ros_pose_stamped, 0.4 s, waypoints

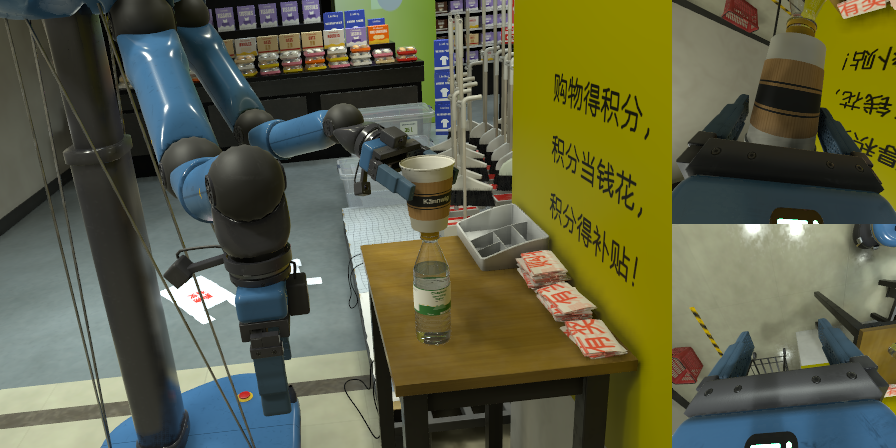R 293 -796 208, 2 0 -100, -1 100 0, 91. L 542 -422 296, 55 -76 -34, 81 59 0, 93. Camera 359 -1382 596, 2 94 -35, 99 -6 -9
right_pose: {position: {x: 0.2930, y: -0.7959, z: 0.2078}, orientation: {x: -0.006, y: 1.000, z: -0.001, w: 0.009}}
right_gripper: {position: 0.0910}
left_pose: {position: {x: 0.5417, y: -0.4216, z: 0.2957}, orientation: {x: 0.371, y: 0.729, z: -0.261, w: 0.513}}
left_gripper: {position: 0.0934}

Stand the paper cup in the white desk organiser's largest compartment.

right_pose: {position: {x: 0.3244, y: -0.7716, z: 0.1771}, orientation: {x: -0.034, y: 0.997, z: -0.001, w: 0.068}}
right_gripper: {position: 0.0848}
left_pose: {position: {x: 0.5417, y: -0.4214, z: 0.2958}, orientation: {x: 0.371, y: 0.729, z: -0.261, w: 0.512}}
left_gripper: {position: 0.0870}
